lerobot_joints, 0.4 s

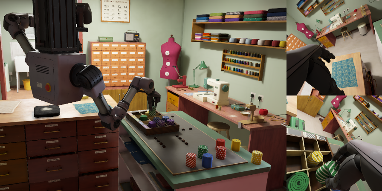R joints 28 -7 110 1 -96 -19, 580 -214 1035, 13 -6 -99, 94 32 10, 37, tips 15 19 124, 23 71 125, 5 69 125, -12 43 55, -28 40 51. L joints 18 138 119 125 -51 25, 416 414 1378, 0 0 -100, -100 0 0, 96, tips 15 12 123, 26 -105 124, 5 -106 125, -16 -106 122, -40 -102 103. Torso joints 803. Base. Camera -804 -1260 1545, 75 61 -24, 64 -77 3
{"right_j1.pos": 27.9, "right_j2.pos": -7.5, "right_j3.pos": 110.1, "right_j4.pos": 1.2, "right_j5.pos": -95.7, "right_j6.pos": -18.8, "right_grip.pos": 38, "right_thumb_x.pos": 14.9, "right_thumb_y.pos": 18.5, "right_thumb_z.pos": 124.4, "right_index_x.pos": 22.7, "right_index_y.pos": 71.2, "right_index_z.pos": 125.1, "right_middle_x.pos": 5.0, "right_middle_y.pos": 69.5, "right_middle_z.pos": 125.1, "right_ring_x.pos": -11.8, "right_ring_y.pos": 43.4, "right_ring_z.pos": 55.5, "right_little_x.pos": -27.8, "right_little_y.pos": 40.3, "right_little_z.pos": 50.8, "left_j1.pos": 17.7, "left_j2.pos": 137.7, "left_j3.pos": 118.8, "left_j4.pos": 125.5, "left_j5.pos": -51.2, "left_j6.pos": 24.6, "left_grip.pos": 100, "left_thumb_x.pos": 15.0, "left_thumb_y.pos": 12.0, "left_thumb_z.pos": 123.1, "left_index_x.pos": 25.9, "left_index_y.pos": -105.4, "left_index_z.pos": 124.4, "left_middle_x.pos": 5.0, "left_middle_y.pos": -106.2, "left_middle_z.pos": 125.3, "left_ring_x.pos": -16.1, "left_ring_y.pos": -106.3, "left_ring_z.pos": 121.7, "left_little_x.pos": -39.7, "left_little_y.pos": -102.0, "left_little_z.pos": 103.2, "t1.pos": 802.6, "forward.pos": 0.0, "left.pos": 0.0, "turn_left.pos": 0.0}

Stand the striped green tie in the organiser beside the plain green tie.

{"right_j1.pos": 22.2, "right_j2.pos": -7.3, "right_j3.pos": 107.1, "right_j4.pos": 1.5, "right_j5.pos": -86.3, "right_j6.pos": -19.9, "right_grip.pos": 23, "right_thumb_x.pos": 15.9, "right_thumb_y.pos": 29.0, "right_thumb_z.pos": 122.9, "right_index_x.pos": 22.7, "right_index_y.pos": 66.3, "right_index_z.pos": 124.6, "right_middle_x.pos": 5.0, "right_middle_y.pos": 64.5, "right_middle_z.pos": 123.7, "right_ring_x.pos": -11.6, "right_ring_y.pos": 43.5, "right_ring_z.pos": 55.5, "right_little_x.pos": -27.4, "right_little_y.pos": 39.6, "right_little_z.pos": 51.4, "left_j1.pos": 17.7, "left_j2.pos": 137.7, "left_j3.pos": 118.8, "left_j4.pos": 125.5, "left_j5.pos": -51.2, "left_j6.pos": 24.6, "left_grip.pos": 100, "left_thumb_x.pos": 15.0, "left_thumb_y.pos": 12.0, "left_thumb_z.pos": 123.1, "left_index_x.pos": 25.9, "left_index_y.pos": -105.4, "left_index_z.pos": 124.4, "left_middle_x.pos": 5.0, "left_middle_y.pos": -106.2, "left_middle_z.pos": 125.3, "left_ring_x.pos": -16.1, "left_ring_y.pos": -106.3, "left_ring_z.pos": 121.7, "left_little_x.pos": -39.7, "left_little_y.pos": -102.0, "left_little_z.pos": 103.2, "t1.pos": 802.7, "forward.pos": -0.1, "left.pos": 0.2, "turn_left.pos": 0.0}
